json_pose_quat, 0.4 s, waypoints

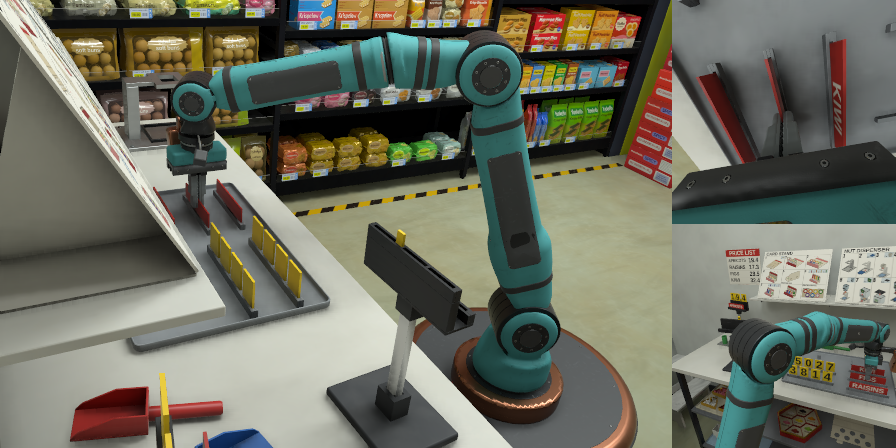R 532 -576 43, 0 0 -100, 93 -36 0, 2. Camera 1313 384 678, -70 -53 -48, -64 76 10
{"arm": {"position": [0.532, -0.576, 0.043], "rotation": [0.003, -0.825, -0.565, 0.000], "gripper": 0.002}}

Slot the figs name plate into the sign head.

{"arm": {"position": [0.533, -0.564, 0.120], "gripper": 0.000}}
